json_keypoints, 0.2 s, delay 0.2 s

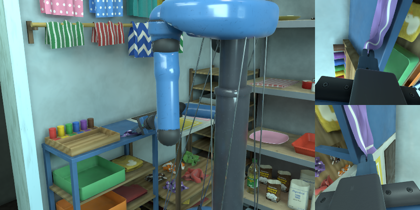R 446 -110 769, 82 0 -57, 57 0 82, 2. L 452 64 775, 89 0 -46, -46 0 -89, 2. Base. Camera -748 1151 1323, 66 -71 -24, -73 -68 -1
{"right": {"points": [347.6, -110.4, 837.8, 439.6, -110.2, 760.0, 452.1, -110.2, 777.8]}, "left": {"points": [345.7, 63.9, 830.5, 447.2, 64.3, 765.6, 457.2, 64.2, 784.9]}, "base": [0.0, 0.0, 0.000]}

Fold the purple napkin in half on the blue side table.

{"right": {"points": [356.8, -109.4, 882.2, 445.4, -109.0, 800.6, 457.9, -109.1, 816.7]}, "left": {"points": [356.2, 75.6, 882.1, 447.3, 76.3, 803.2, 460.6, 76.2, 821.9]}, "base": [0.0, -0.2, 0.000]}
